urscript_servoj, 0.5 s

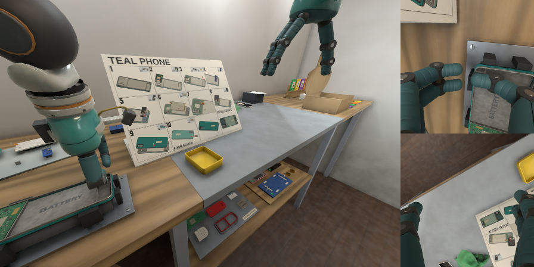R joints 98 71 -68 90 -79 97 132, 509 -282 231, 0 0 -100, 0 100 0, 126, tips 0 -75 146, 12 74 147, -12 74 147. L joints 74 54 -68 118 62 -91 105, 438 161 37, 22 10 -97, -87 -43 -24, 10, tips 0 13 127, 12 -14 131, -12 -14 130. Torso joints 466. Base. Camera 198 -12 227, 90 -12 -43, -13 -99 0
servoj([1.7096, 1.2421, -1.1915, 1.5776, -1.3857, 1.7003, 2.3074]) # right
rq_move(0) # right
set_thumb([0.000, -0.075, 0.146]) # right
set_index([0.012, 0.074, 0.147]) # right
set_middle([-0.012, 0.074, 0.147]) # right
servoj([1.2994, 0.9500, -1.1872, 2.0615, 1.0882, -1.5799, 1.8288]) # left
rq_move(235) # left
set_thumb([0.000, 0.013, 0.127]) # left
set_index([0.012, -0.014, 0.131]) # left
set_middle([-0.012, -0.014, 0.130]) # left
set_torso([0.466])
set_base([0.000, 0.000, 0.0000])

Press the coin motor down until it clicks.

servoj([1.7114, 1.2447, -1.1900, 1.5806, -1.3848, 1.7014, 2.3087]) # right
servoj([1.3204, 0.9627, -1.1645, 2.0754, 1.1219, -1.6049, 1.8274]) # left
rq_move(227) # left
set_thumb([0.000, 0.017, 0.132]) # left
set_base([0.000, 0.000, 0.0001])
